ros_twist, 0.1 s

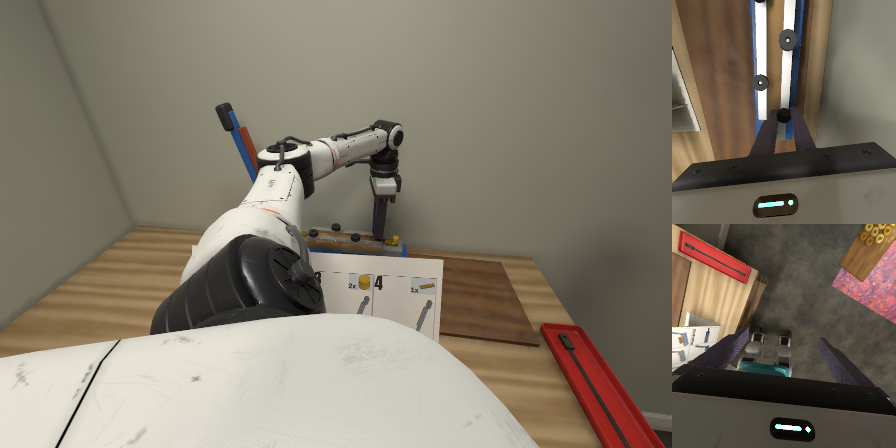R 434 -72 460, 0 0 -100, 0 -100 0, 128. L 322 738 120, 0 0 -100, 17 99 0, 24. Base. Head 80 32. Camera 86 88 568, 15 83 -53, 98 -18 0

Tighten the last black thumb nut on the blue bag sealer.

right_twist: {linear: {x: 0.000, y: 0.000, z: 0.000}, angular: {x: 0.00, y: 0.00, z: 0.00}}
right_gripper: {position: 0.128}
left_twist: {linear: {x: 0.000, y: 0.000, z: 0.000}, angular: {x: 0.02, y: 0.02, z: -1.88}}
left_gripper: {position: 0.013}
cmd_vel: {linear: {x: 0.000, y: 0.000}, angular: {z: 0.00}}
head: {pan: 0.00, tilt: 0.00}
